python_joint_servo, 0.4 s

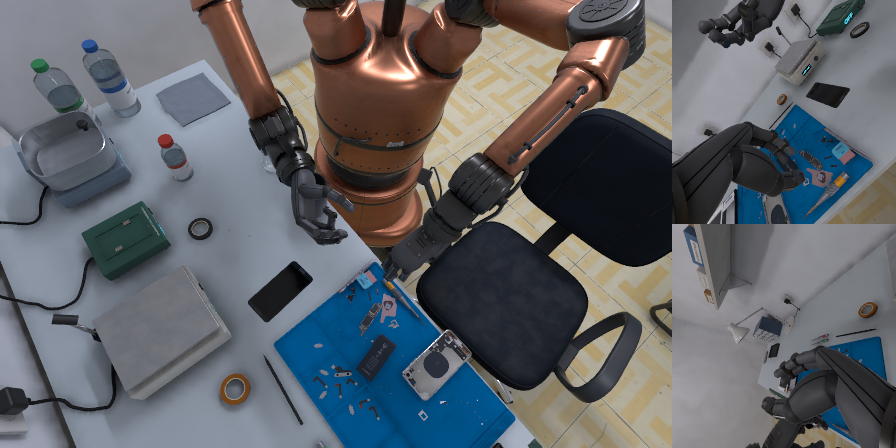R joints 18 42 19 111 134 46 -64, 601 -51 290, 36 89 27, 86 -21 -46, 27, tips 13 20 104, 20 59 105, 5 59 105, -9 34 56. L joints 22 56 42 86 -57 30 -5, 600 59 142, 0 0 -100, -72 69 0, 20, tips 13 -23 105, 20 -55 105, 5 -56 105, -9 -34 55. Torso joints 109. Camera 874 -42 793, -47 -3 -88, -13 99 3
right.servo_j([0.323, 0.730, 0.326, 1.944, 2.332, 0.801, -1.109])
right.gripper.move(0.027)
right.move_thumb(0.013, 0.020, 0.104)
right.move_index(0.020, 0.059, 0.105)
right.move_middle(0.005, 0.059, 0.105)
right.move_ring(-0.009, 0.034, 0.056)
left.servo_j([0.379, 0.976, 0.730, 1.493, -1.002, 0.526, -0.084])
left.gripper.move(0.020)
left.move_thumb(0.013, -0.023, 0.105)
left.move_index(0.020, -0.055, 0.105)
left.move_middle(0.005, -0.056, 0.105)
left.move_ring(-0.009, -0.034, 0.055)
torso.move(0.109)

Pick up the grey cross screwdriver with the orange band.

right.servo_j([0.322, 0.734, 0.323, 1.944, 2.332, 0.805, -1.111])
right.move_thumb(0.013, 0.019, 0.105)
right.move_ring(-0.009, 0.033, 0.055)
left.servo_j([0.380, 0.980, 0.730, 1.496, -1.010, 0.523, -0.078])
left.move_ring(-0.009, -0.033, 0.056)
torso.move(0.067)
